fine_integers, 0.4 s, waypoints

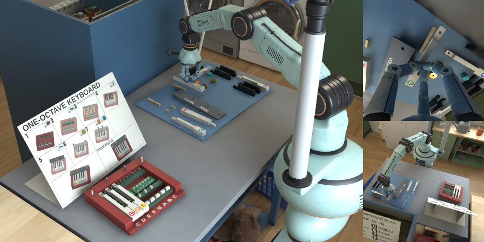R 670 -78 69, 0 0 -100, 7 -100 0, 1, tips 0 -13 146, 6 3 146, -5 3 146. Base. Camera -576 1213 1140, 57 -57 -59, -70 -71 1
67022,-7785,6922,-31354,-1122,-11,109,0,-1315,14556,599,306,14620,-489,303,14640,0,0,0

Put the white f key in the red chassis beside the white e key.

58700,3306,10882,-31251,-1120,-93,155,0,-226,14001,-945,-595,13580,1146,-606,13523,1,3,0
